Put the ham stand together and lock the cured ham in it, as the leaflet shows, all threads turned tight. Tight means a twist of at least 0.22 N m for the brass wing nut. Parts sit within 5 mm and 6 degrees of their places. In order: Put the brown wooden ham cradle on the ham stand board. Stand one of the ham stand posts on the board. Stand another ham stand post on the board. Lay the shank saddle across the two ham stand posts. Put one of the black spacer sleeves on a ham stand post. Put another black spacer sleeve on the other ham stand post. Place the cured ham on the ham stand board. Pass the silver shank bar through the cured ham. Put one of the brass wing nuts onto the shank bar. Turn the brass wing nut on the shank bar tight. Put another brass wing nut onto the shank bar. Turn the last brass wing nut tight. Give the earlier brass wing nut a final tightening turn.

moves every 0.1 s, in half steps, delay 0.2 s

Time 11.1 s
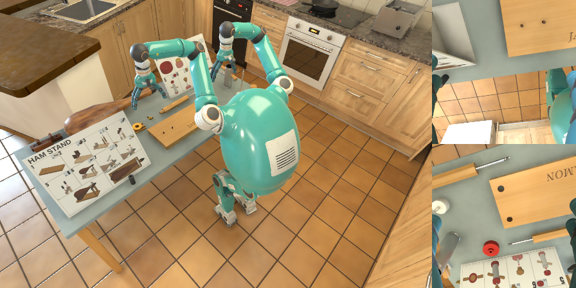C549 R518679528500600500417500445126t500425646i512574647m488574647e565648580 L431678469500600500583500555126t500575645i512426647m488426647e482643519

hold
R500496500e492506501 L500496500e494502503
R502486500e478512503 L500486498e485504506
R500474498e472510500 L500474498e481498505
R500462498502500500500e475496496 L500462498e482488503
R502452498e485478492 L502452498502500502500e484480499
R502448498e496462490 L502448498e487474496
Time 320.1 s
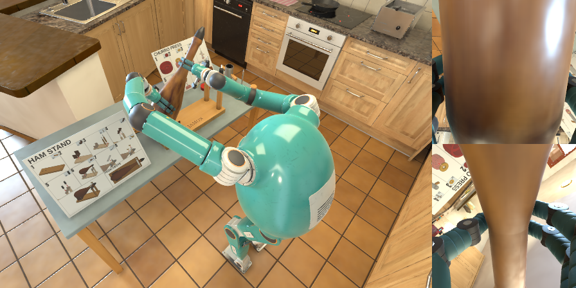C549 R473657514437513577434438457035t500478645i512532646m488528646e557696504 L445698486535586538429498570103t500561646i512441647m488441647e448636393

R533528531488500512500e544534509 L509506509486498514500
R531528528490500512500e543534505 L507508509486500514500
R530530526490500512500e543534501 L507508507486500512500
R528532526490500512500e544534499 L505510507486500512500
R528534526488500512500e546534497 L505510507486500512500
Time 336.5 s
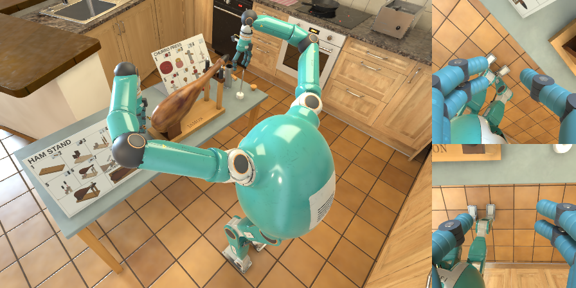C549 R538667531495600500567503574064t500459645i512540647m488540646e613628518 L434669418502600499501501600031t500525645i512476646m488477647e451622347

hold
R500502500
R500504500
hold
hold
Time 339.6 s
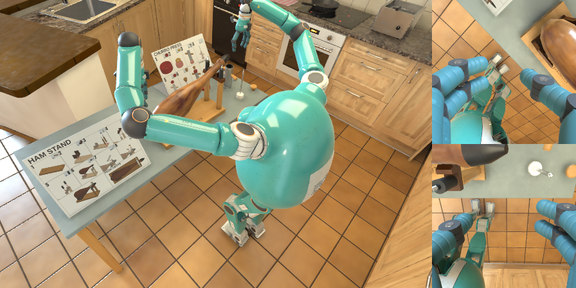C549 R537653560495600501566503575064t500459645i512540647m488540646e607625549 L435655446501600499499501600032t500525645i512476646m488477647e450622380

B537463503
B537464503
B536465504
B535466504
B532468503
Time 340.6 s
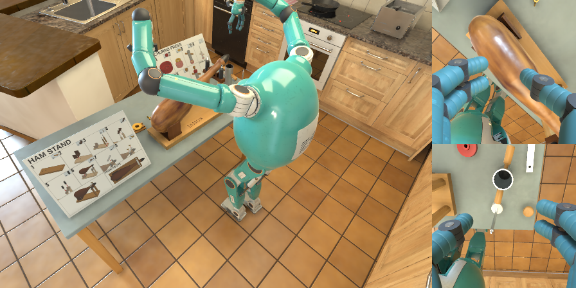C549 R534653610495600500565503576064t500459645i512540647m488540646e604625598 L434655494501600499497501600032t500525645i512476646m488477647e451622425

B510489501
B506494500
hold
hold
hold
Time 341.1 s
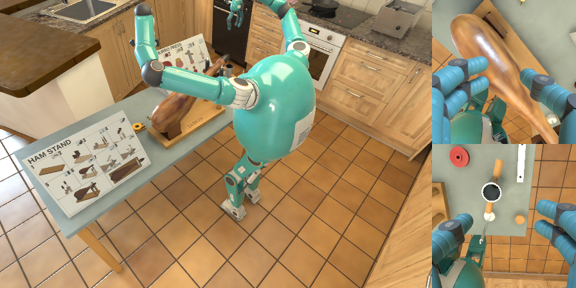C549 R533653621495600500564503577064t500459645i512540647m488540646e603625608 L434655504501600499497501600032t500525645i512476646m488477647e451622435

hold
hold
hold
hold
hold
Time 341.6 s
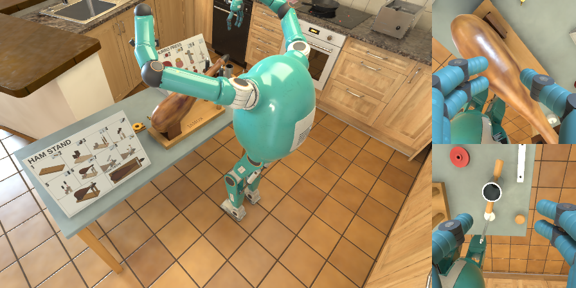C549 R533653620495600500564503577064t500459645i512540647m488540646e603625608 L434655504501600499497501600032t500525645i512476646m488477647e451622435

R490500528t500507500i500493500m500493500e487488496
R477502558t500501500i500499500m500499500e468476491
R470504578500502498500t500507499i500494499m500495499e451470485
R467506586t500503500i500497500m500497500e434476482
R473530571t500505500i500495500m500495500
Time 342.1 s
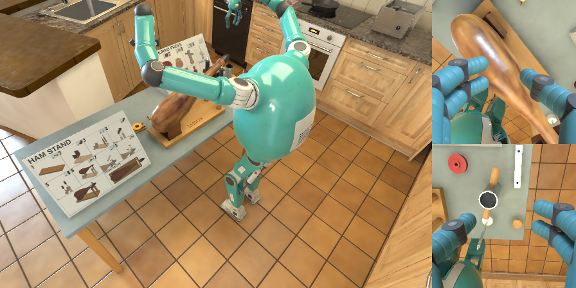C549 R528654631496600500565503576057t500463645i512537646m488537646e597621606 L434655504501600499497501600032t500525645i512476646m488477647e451622435

R482574543504502499500t500504501i500496501m500496501
R494610523504502497500t500504500i500495500m500495500
R496620515502502498500t500505499
R496618513t500515497i500489498m500489498
R494620511500502498500t500504500i500497500m500497500
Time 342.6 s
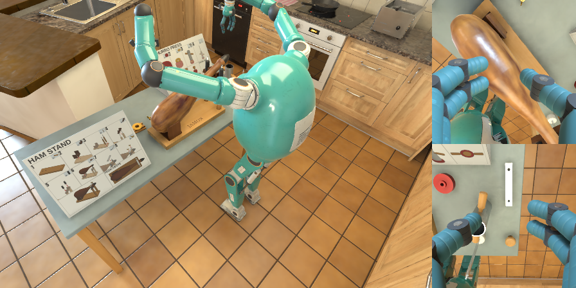C549 R524671642498600501566501576045t500469645i512531647m488531647e590626607 L434655503501600499497501600032t500525645i512476646m488477647e451622435

R494618511t500497501i500501500m500501500
R496620511502502498500i500504501m500504501
R498620510
R496618511502502498500
R496608511
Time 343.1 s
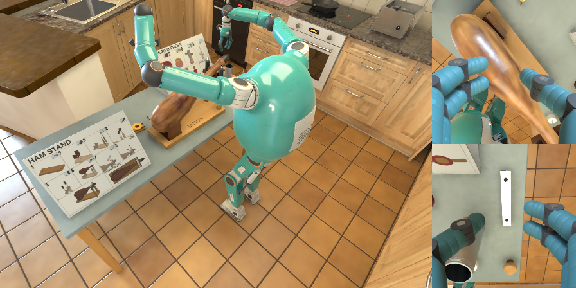C549 R523705645500600501567499575040t500471645i512528646m488528646e590642609 L434655503501600499497501600032t500525645i512476646m488477647e451622435

R497588509
R499556506
R500526502
hold
hold
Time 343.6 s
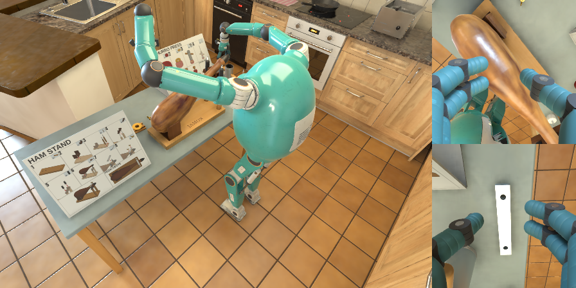C549 R522728647501600501567498574041t500470645i512529647m488529647e585655608 L434655504501600499497501600032t500525645i512476646m488477647e451622435

hold
hold
hold
R500498502
hold
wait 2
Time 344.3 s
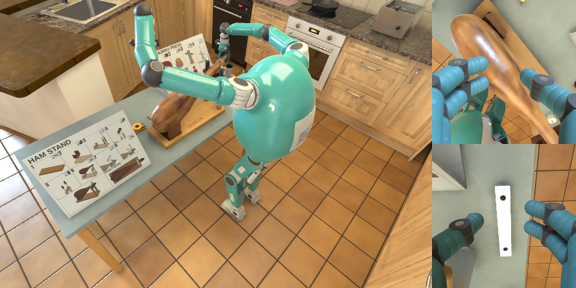C549 R522728647501600501567498574041t500470645i512529647m488529647e585655608 L434655503501600499497501600032t500525645i512476646m488477647e451622435

R507516491
R518536483500500498500
R527554480
R527562478
R520562485
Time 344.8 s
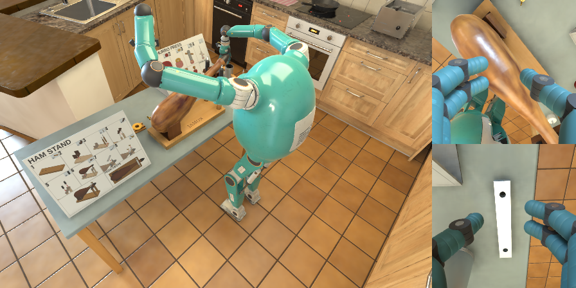C549 R525733645502600501567498574041t500470645i512529647m488529647e587657608 L434655503501600499497501600032t500525645i512476646m488477647e451622435

R511552492500498500500
R504540497
R500524500
R500512500
hold
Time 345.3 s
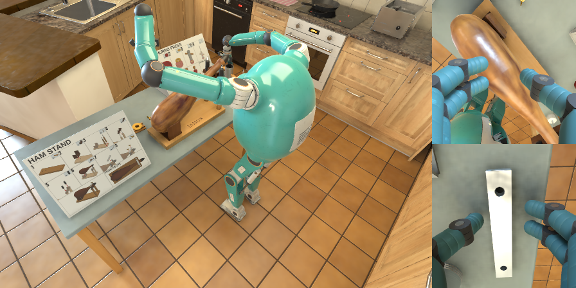C549 R528747642502600501567498575041t500470645i512529647m488529647e590664608 L434655503501600499497501600032t500525645i512476646m488477647e451622435

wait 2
R500502500
R498506498
R495508497
R497508496500502502500
R498508498
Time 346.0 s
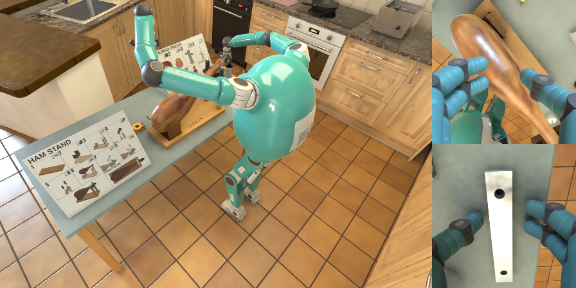C549 R528748641502600501566498575041t500470645i512529647m488529647e590665608 L434655503501600499497501600032t500525645i512476646m488477647e451622435

R500506500
R500504500t500498501
hold
hold
Rt500497501
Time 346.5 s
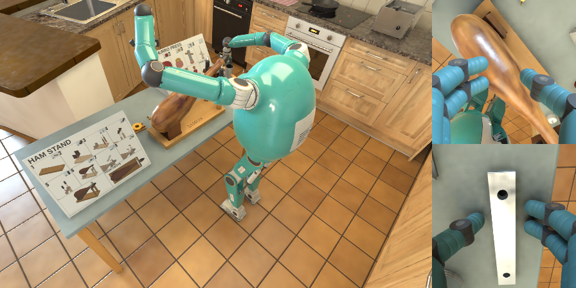C549 R528749641501600501567499574041t500471645i512529647m488529646e590665608 L434655503501600499497501600032t500525645i512476646m488477647e451622435

hold
R498504500t500504500i500495500m500495500
R496502499500498498500
Rt500505500i500495500m500495500
R498502500502500498500t500505500i500495500m500495500
R500502502i500495500m500495500
Rt500505500i500495500m500495500
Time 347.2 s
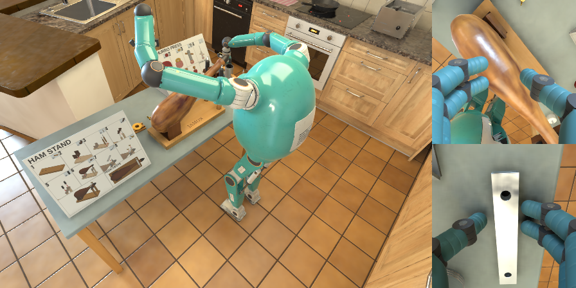C549 R527749641501600501566499575033t500474645i512525647m488524646e589665608 L434655503501600499497501600032t500525645i512476646m488477647e451622435

Rt500505500i500495500m500495500
Ri500495500m500495500
Rt500505500i500495500m500495500
Rt500502499i500498499m500498499
Rt500508497i500494498m500494498
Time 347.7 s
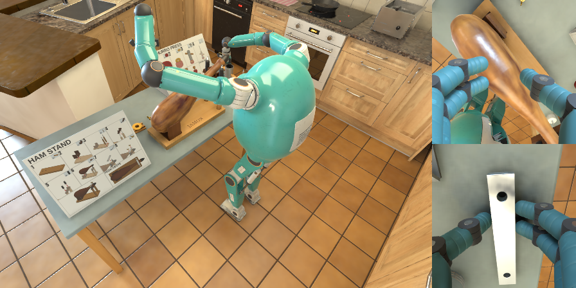C549 R527748641501600501567498575022t500479646i512519647m488518647e589665608 L434655503501600499497501600032t500525645i512476646m488477647e451622435

Rt500514495i500490496m500490496
Rt500516494i500489496m500489496
R502496500i500489496m500489496
R502488502
R500470502
R500450502
R505426505
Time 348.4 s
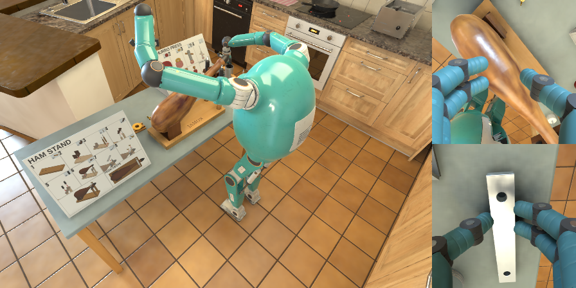C549 R527746641502600502567498575019t500481645i512517646m488517646e590663608 L434655504501600499497501600032t500525645i512476646m488477647e451622435

R506400511
R506384511
R503380508
R502378500498502500500
R501380492498508500500
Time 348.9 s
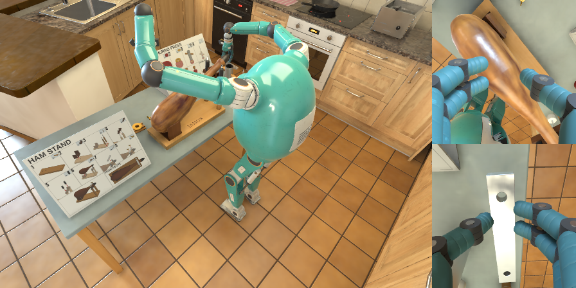C549 R528722644501600502567498575019t500481645i512517646m488517646e594652610 L434655503501600499497501600032t500525645i512476646m488477647e451622435

R500388474500524500500
R500400451500546498500
R500410437500560498500
R500416433498566500500
R500418433498566500500
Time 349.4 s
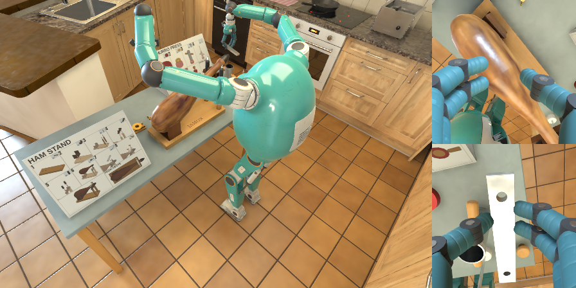C549 R529689635502600502586498550019t500481645i512517646m488517646e599635610 L434655503501600499497501600032t500525645i512476646m488477647e451622435

R500418433498566498500
R500416433500566498500e502452488
R500416433500566498500e500450486
R501418431498566500500e498454486
R501426429498566500500
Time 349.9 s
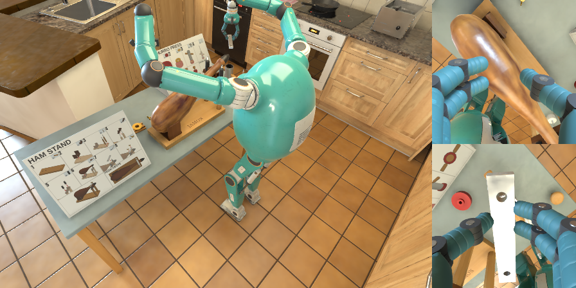C549 R529668618502600501600498496019t500481645i512517646m488517646e601626608 L434655504501600499497501600032t500525645i512476646m488477647e451622435

R500436423500566500500
R497452415500566498500
R496468408498566498500
R494484400498566500500
R492496396500566500500
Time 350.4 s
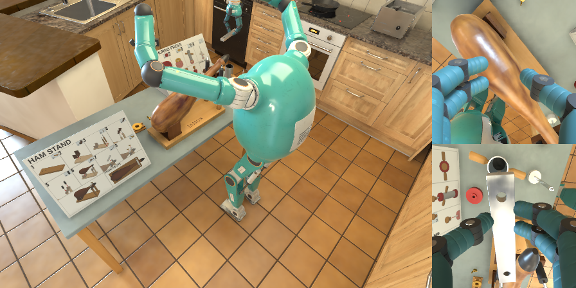C549 R530651596502600500579498439019t500481645i512517646m488517646e601614604 L434655503501600499497501600032t500525645i512476646m488477647e451622435

R490498396500566498500
R480498400498566500500e468464475
R468500402498566500500
R459500405498566500500
R447502409498566500500
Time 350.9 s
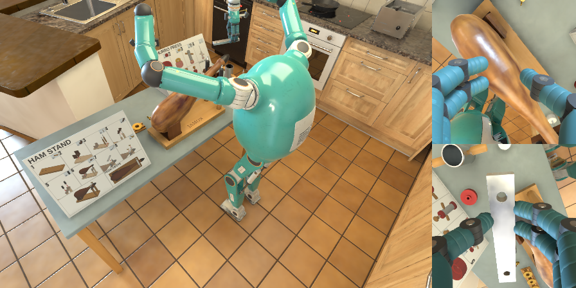C549 R526650566502600500523499403019t500481645i512517646m488517646e592604597 L434655503501600499497501600032t500525645i512476646m488477647e451622435

R440498412500566500500
R436498413500568500500
R441506422500566502500
R449520431500566502500
R464534453498560502500
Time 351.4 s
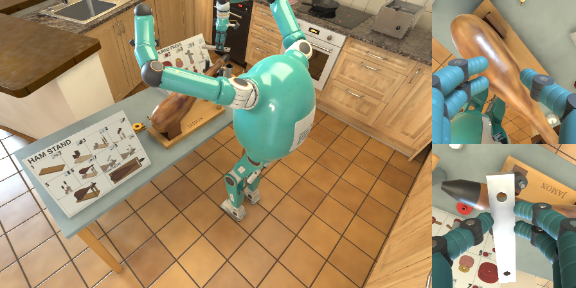C549 R512650543501600499467500406019t500481645i512517646m488517646e576597586 L434655503501600499497501600032t500525645i512476646m488477647e451622435

R480548475498550500500e482492478
R493542493500532500500e496490486
R500520500500514502500e503492493
hold
hold
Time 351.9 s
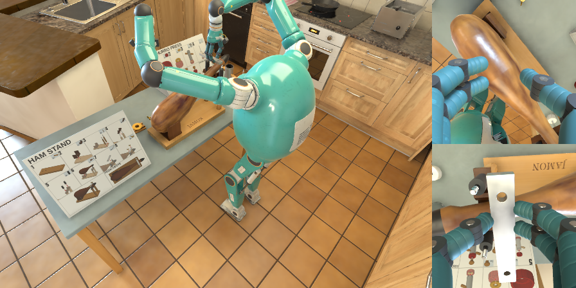C549 R505660534501600499430500429019t500481645i512517646m488517646e567594576 L434655504501600499497501600032t500525645i512476646m488477647e451622435

hold
hold
R511500517502500502500e521488505
R523504531503500506500e538480508
R528512534503500506500e539488516
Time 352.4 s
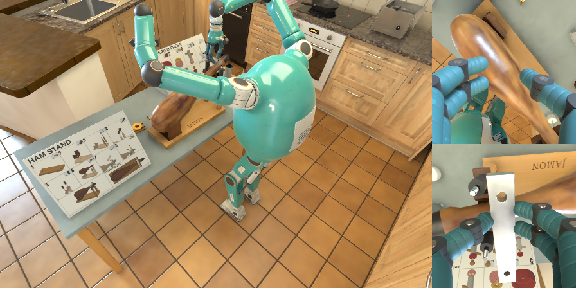C549 R506661536500600499429499429019t500481645i512517646m488517646e569592577 L433655503501600499497501600032t500525645i512476646m488477647e451622435

R523518529503498504500e527496514
R511520517e510504511
R501514504
R500506498
R502504500
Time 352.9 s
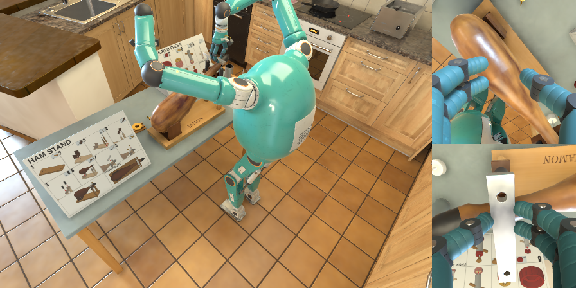C549 R510665542497600501430498429019t500481645i512517646m488517646e575591580 L434655504501600499497501600032t500525645i512476646m488477647e451622435

hold
hold
hold
R500500500502502500500
R500502500
R500504500
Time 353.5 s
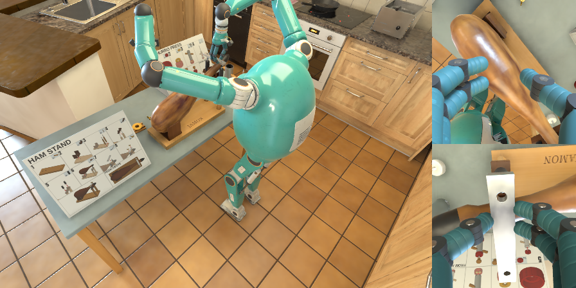C549 R510665542497600501430498429019t500481645i512517646m488517646e575591580 L434655503501600499497501600032t500525645i512476646m488477647e451622435

R500508500
R500512500e500498498
R500512500e499494492
R499510496504500499500e496490486
R499508494510500500500e491480471
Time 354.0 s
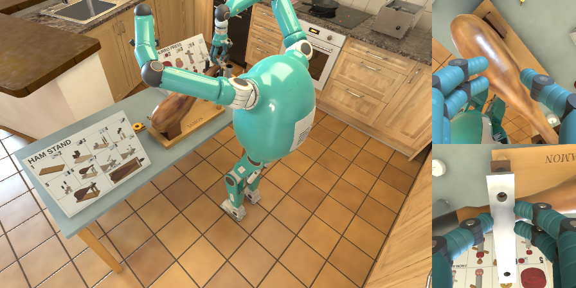C549 R511667542497600501429499429019t500481645i512517646m488517646e575591580 L434655504501600499497501600032t500525645i512476646m488477647e451622435

R499512492512500500500e490472459
R499508492510500500500e492476465
R499510496e495488481
R500508498
R500510498
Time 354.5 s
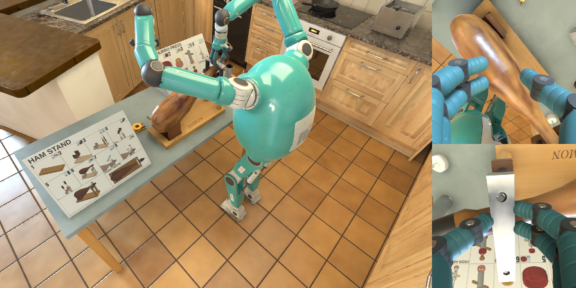C549 R511670541497600509429505429019t500481645i512517646m488517646e573586572 L434655504501600499497501600032t500525645i512476646m488477647e451622435

R500510498
R500506498
hold
hold
R498500500498500500500e504498501
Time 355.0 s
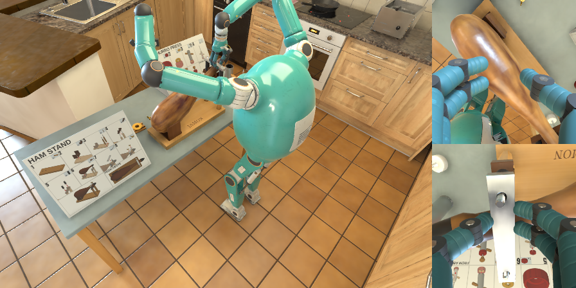C549 R511672541497600509429505429019t500481645i512517646m488517646e572586571 L434655504501600499497501600032t500525645i512476646m488477647e451622435

R497502505488498502500e509500507
R497504507484498501500e512502512
R499506506490500500500
R498508502496500501500
hold
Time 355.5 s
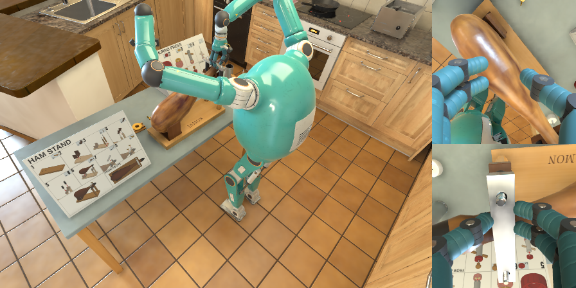C549 R510673542497600501430499429019t500481645i512517646m488517646e574587573 L434655504501600499497501600032t500525645i512476646m488477647e451622435

R500498500
hold
hold
hold
R500500500
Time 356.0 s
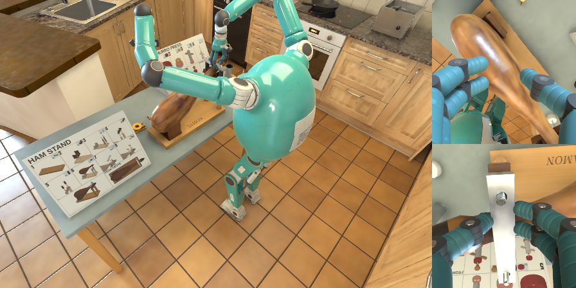C549 R510673542497600501430498429019t500481645i512517646m488517646e574587574 L434655504501600499497501600032t500525645i512476646m488477647e451622435

hold
Rt500511496i500492497m500491497
Rt500504499i500497499m500497499
Rt500499500i500501500m500501500
Rt500498500i500502500m500502500
Rt500497500i500503500m500503500
Rt500496500i500504500m500504500
Rt500495500i500506500m500506500
Rt500497500
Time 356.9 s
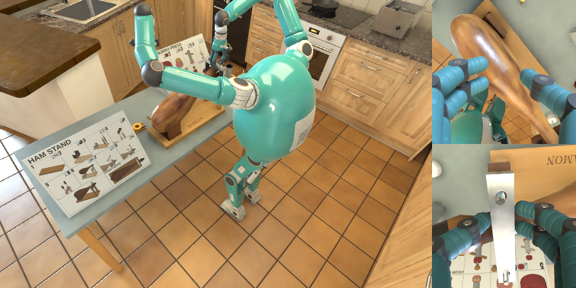C549 R510673542497600501430498429026t500477645i512520646m488520647e574587574 L434655503501600499497501600032t500525645i512476646m488477647e451622435

hold
hold
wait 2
R502470502 L490530504500502500500
R507438509 L481562509500504500500
R527424532 L474590514498506500500
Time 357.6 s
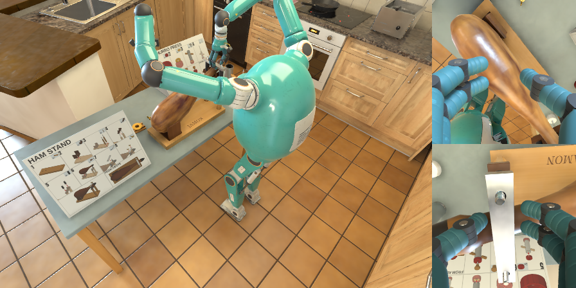C549 R511672542497600501430499429034t500474645i512525647m488525647e575586574 L433656504501600500497501600032t500525645i512476646m488477647e451623435

R548428561 L468606517498508500500
R555456591 L467614519498510502500
R551488607 L466612517500510502500
R546504614 L466612517500508500500
R542506615 L464612518498508502500
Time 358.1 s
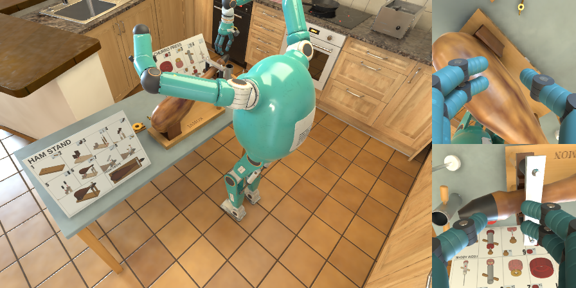C549 R520656558496600501430498429034t500474645i512525647m488525647e594586583 L425683508501600498504502600032t500525645i512476646m488476647e448634438

R543508619 L464614518498508502500e494546529
R545510616e553528528 L466612517500508502500e497546533
R545510616 L466614517500510502500
R543506617 L466610515500510502500
R545510618 L472598513500506502500
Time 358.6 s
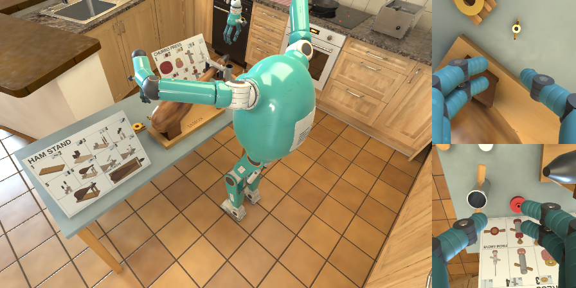C549 R531658587497600500430498429034t500474645i512525647m488525647e607593592 L416711512500600496511504599032t500525645i512476646m488476647e446645445

R545508616 L478572512500504502500
R544506615 L487536508
R544508615e510522513 L496512501
R543508617e500518510
R542508613
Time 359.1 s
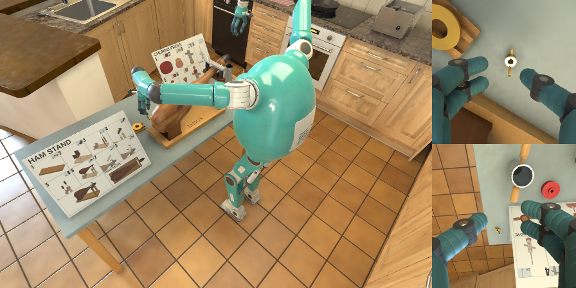C549 R543660622497600500430498429034t500474645i512525647m488525647e616603598 L410733515499600496517504598032t500525645i512476646m488476647e447657454

R535508596
R528506573
R514502540
hold
hold
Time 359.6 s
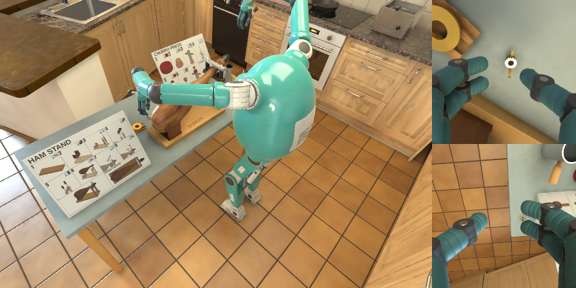C549 R552662647497600500430498429034t500474645i512525647m488525647e613607601 L410733515499600496517504598032t500525645i512476646m488476647e447657454

hold
L509518509498502500500
L517538516498504500500
L514550514
L507552507500502500500
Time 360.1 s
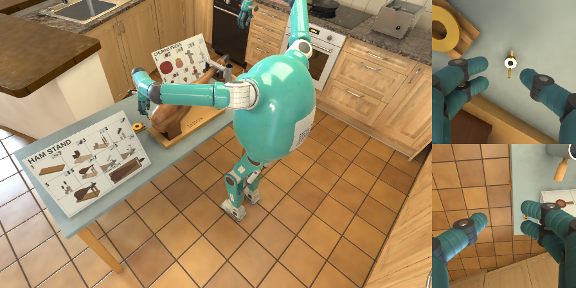C549 R553662648497600501430499429034t500474645i512525647m488525647e613608601 L411736517499600495518505598032t500525645i512476646m488476647e448659456

L504540501
L502526498
L500512500
L500504500
hold
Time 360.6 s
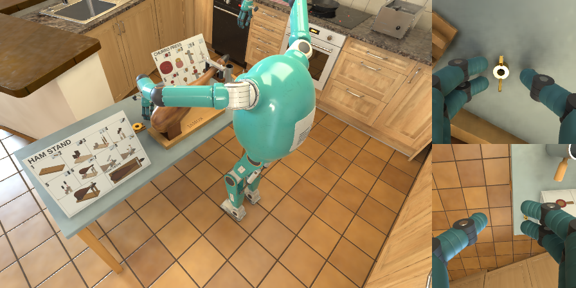C549 R552662648497600501430499429034t500474645i512525647m488525647e613608601 L412746518499600495520505598032t500525645i512476646m488476647e449664458

hold
hold
L500504500
L500508500
L500508498
L500506498
